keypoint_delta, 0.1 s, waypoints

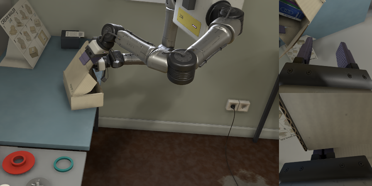R -208 856 1457, -94 11 -31, 31 -2 -95, 2. L -153 687 1220, -58 81 10, -54 -30 -79, 56. Base. Camera 965, 5 57 82, 100 -10 0

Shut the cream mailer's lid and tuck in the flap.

R500501501499500503502499495 L455486539535534513565522491 B500500500
